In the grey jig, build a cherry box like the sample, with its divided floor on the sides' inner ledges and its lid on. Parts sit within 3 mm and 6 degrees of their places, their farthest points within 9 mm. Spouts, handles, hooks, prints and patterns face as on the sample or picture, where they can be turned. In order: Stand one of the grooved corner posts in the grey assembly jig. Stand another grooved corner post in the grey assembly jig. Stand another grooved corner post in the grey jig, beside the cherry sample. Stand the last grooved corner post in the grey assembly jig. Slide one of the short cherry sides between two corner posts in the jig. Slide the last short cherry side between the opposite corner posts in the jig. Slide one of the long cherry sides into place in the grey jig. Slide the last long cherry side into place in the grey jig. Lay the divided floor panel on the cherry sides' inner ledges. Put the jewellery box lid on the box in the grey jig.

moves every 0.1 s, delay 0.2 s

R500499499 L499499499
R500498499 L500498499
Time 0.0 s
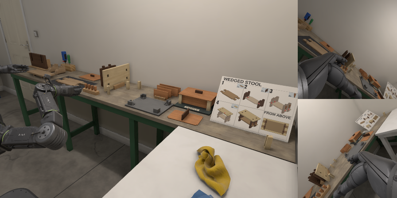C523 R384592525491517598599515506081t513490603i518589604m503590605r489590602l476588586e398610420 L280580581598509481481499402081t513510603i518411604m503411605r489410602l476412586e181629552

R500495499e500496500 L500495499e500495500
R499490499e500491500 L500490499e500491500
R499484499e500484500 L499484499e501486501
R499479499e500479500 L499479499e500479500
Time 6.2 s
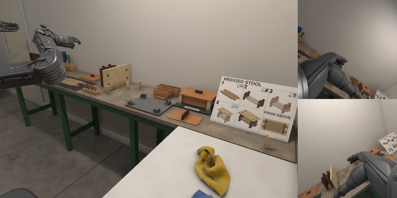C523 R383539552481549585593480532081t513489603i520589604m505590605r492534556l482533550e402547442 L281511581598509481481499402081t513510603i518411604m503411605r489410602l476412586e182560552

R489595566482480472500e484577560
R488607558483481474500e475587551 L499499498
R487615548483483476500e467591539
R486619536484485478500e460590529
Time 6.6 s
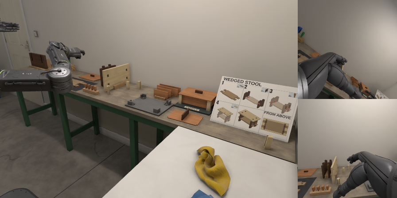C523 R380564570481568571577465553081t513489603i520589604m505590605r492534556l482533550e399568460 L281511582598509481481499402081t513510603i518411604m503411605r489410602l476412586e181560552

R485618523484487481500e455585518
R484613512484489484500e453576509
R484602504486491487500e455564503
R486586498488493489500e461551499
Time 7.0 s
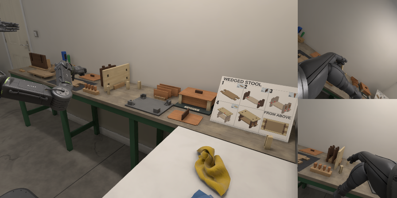C523 R376600580487582555560462570081t513489603i520589604m505590605r492534556l482533550e387594468 L280511582598509481481499402081t513510603i518411604m503411605r489410602l476412586e181560552

R488565495491494492500e469537497
R492541495494496495500e479523498
R496522496
hold
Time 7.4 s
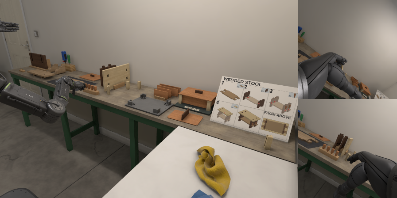C523 R373623579492589545551465579081t513489603i520589604m505590605r492534556l482533550e377607467 L280511582598509481481499402081t513510603i518411604m503411605r489410602l476412586e181560552

hold
hold
R500499499
hold
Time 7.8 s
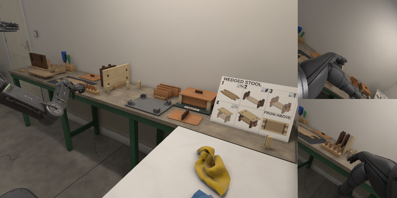C523 R372626579492590544550466579081t513489603i520589604m505590605r492534556l482533550e376609467 L280511582598509481481499402081t513510603i518411604m503411605r489410602l476412586e182560552

hold
hold
R500498498
hold
hold
R501499498
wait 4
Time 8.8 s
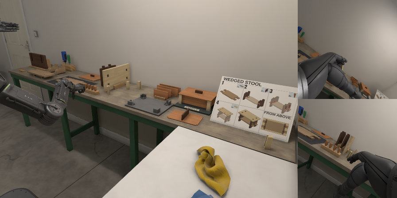C523 R372626578493590544550466579081t513489603i520589604m505590605r492534556l482533550e376609467 L280511582598509481481499402081t513510603i518411604m503411605r489410602l476412586e182560552

B504500499
B511500497
B518501494
B525501492
B531501490
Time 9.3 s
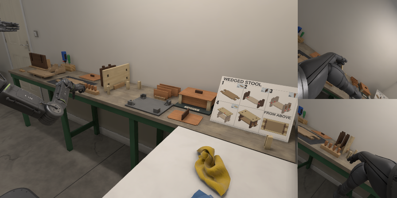C523 R374625580493590544551465579081t513489603i520589604m505590605r492534556l482533550e378609469 L282510583598509480480500402081t513510603i518411604m503411605r489410602l476412586e184560556

B537501489
B542502487
B547502485
B552502483
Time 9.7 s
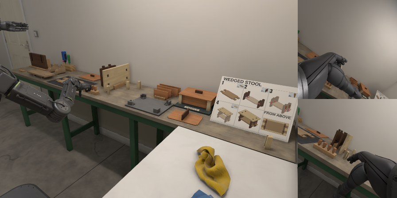C523 R387625590494590544553466577081t513489603i520589604m505590605r492534556l482533550e386609479 L295511597597509477477499403081t513510603i518411604m503411605r489410602l476412586e195560571

B556502482
B559502481
B561502481
B563502480
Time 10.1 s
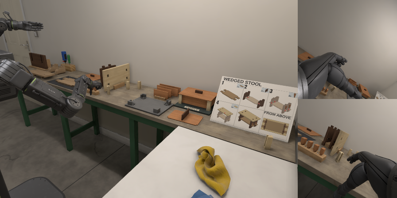C523 R403626602496590544557466575081t513489603i520589604m505590605r492534556l482533550e399609492 L312511613596509473473499404081t513510603i518411604m503411605r489410602l476412586e214560594

B565502480
B565501479
B564501480
B563502480
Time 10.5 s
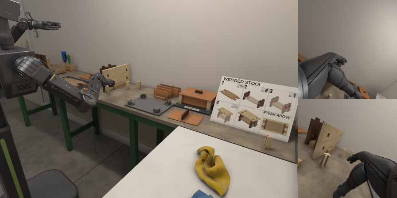C523 R429625618499590544562466571081t513489603i520589604m505590605r492534556l482533550e416609507 L338511635594509466466499406081t513510603i518411604m503411605r489410602l476412586e236560620

B561502481
B558502481
B555502483
B551502484
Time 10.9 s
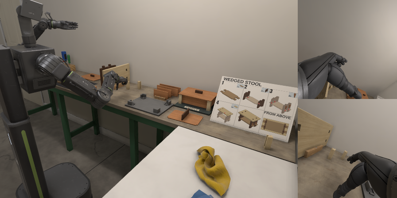C523 R449626629501590544565466568081t513489603i520589604m505590605r492534556l482533550e432609520 L360511650592509462462499408081t513510603i518411604m503411605r489410602l476412586e260560643

B547501485
B541501487
B535501489
B529501491
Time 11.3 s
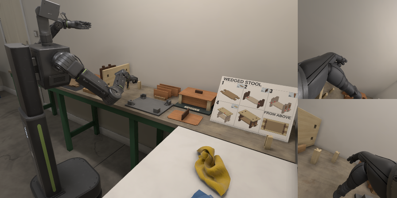C523 R468626638503590544568466565081t513489603i520589604m505590605r492534556l482533550e445609530 L380511664590509458457499409081t513510603i518411604m503411605r489410602l476412586e278560661

B523501493
B517501495
B510501497
hold
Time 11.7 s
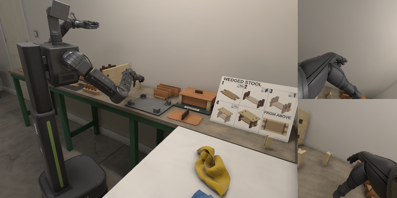C523 R479626643504590544570466563081t513489603i520589604m505590605r492534556l482533550e452609535 L392511671589509455455499411081t513510603i518411604m503411605r489410602l476412586e288561669

hold
hold
hold
hold
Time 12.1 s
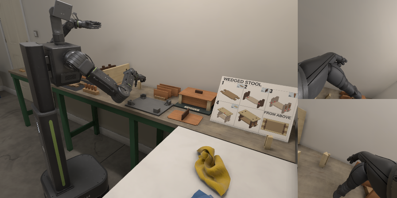C523 R480625643505590544570465563081t513489603i520589604m505590605r492534556l482533550e453609535 L392510671589509455455499411081t513510603i518411604m503411605r489410602l476412586e289561670

hold
hold
hold
hold
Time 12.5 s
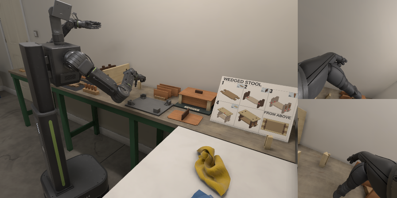C523 R480626644505590544570466563081t513489603i520589604m505590605r492534556l482533550e453609535 L392511672589509455455499411081t513510603i518411604m503411605r489410602l476412586e289560670

hold
hold
R499491505499500501500t500504501i500493501m500496500
R498484513498500502500t500510501i500487501m500490500
R497479528497500503500t500511501i500486501m500488500
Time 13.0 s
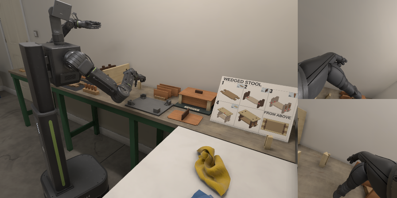C523 R480626644505590544570466563081t513489603i520589604m505590605r492534556l482533550e453608536 L392511672589509455455499411081t513510603i518411604m503411605r489410602l476412586e289560670

R496480542496500505500t500513500i500489500m500488500
R495485554494500506500t500506500i500496500m500494500
R494491561493500507500t500505500i500497500m500495500
R493499561493500507500t500505500m500498500
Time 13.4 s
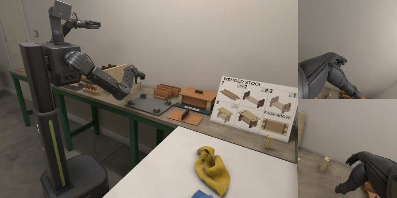C523 R479620653501591541571470564059t513503604i520573606m505576605r492534556l482533550e453604548 L392511671589509455455499411081t513510603i518411604m503411605r489410602l476412586e289560670

R494505556494501506500t500513500i500495500m500495500r500500498l500500499
R495512542496501504500t500502500i500499500m500499500r500500499l499500500
R496517527498501503500i500501500m500499500l499500500
R498515513t500495500i500502500l500500501
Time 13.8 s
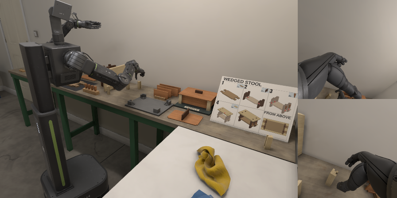C523 R478620671494594534573481565047t513511605i520570606m505572605r492534555l482533550e448594568 L392511672589509455455499411081t513510603i518411604m503411605r489410602l476412586e289560670

hold
R500504500500500500500l501500500
R499501499
hold
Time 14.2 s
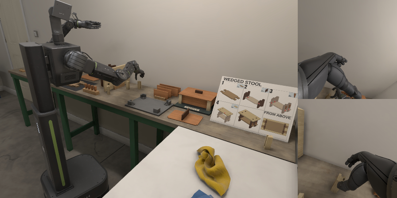C523 R477624676492594533574483565051t513508605i520571606m505572605r492534555l482533550e445593573 L392511672589509455455499411081t513510603i518411604m503411605r489410602l476412586e289560670

hold
R500508499t500503500i500498500m500497500
R500516499t500505500i500496500m500495500
R500524499m500495500
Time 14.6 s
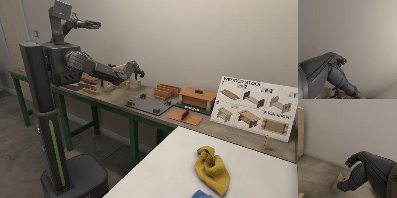C523 R477625676492594533574483565052t513507605i520571606m505572605r492534555l482533550e445593573 L392511672589509455455499411081t513510603i518411604m503411605r489410602l476412586e289560670

R500526498t500504500i500496500m500495500
R500521498t500504500i500495500m500495500e497501502
R499514498t500504500i500495500m500495500e500498502
R499507498t500504500i500495500m500495500
